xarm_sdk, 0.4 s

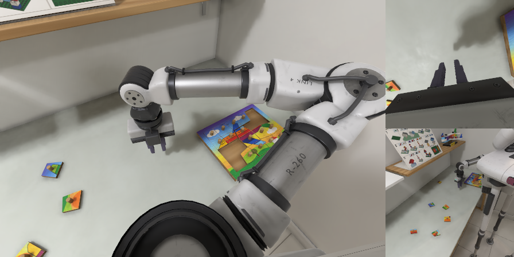R 539 41 72, 0 0 -100, 7 -100 0, 23. Base. Camera 245 -14 506, 62 -11 -77, -18 -98 0
arm.set_servo_cartesian([539.5, 41.0, 72.2, 179.8, 0.1, 3.9])
arm.set_gripper_position(175)
base.move(0.0, 0.0, 0.0)

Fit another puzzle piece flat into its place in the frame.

arm.set_servo_cartesian([518.3, 143.1, 72.1, 180.3, 0.0, 3.9])
